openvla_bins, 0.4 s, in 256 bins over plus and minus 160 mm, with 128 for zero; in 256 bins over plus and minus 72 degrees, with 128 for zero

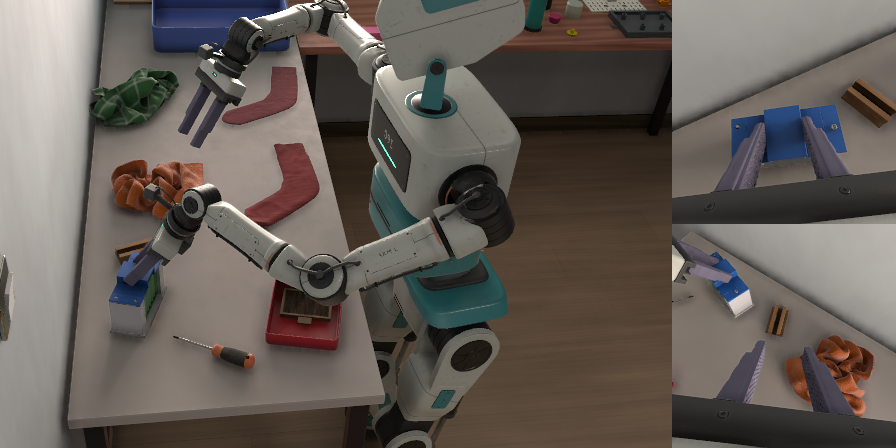R -327 -200 1962, -51 81 28, -56 -56 61, 50. L -423 97 1841, -63 54 56, 15 -62 77, 48. Base. Camera 1403, 7 -77 -64

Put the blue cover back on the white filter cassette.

128 128 128 128 128 128 99 128 129 129 128 128 128 82 128 128 128
